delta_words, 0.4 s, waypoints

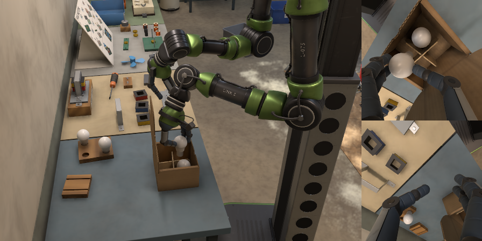R -83 757 1235, -3 100 -1, 85 3 -52, 43, tips 0 5 138, 12 66 146, -12 65 146. L -31 797 997, 0 100 2, -70 2 -72, 37, tips 0 -8 136, 12 -62 147, -12 -61 147. Base. Camera 1734, 0 57 82, 100 1 0

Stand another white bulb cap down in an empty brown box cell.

R right 0t500500500m500500500 L left 2 down 35 away 3 cw 2 close 15t500495497i500505501m500505500 B500500500
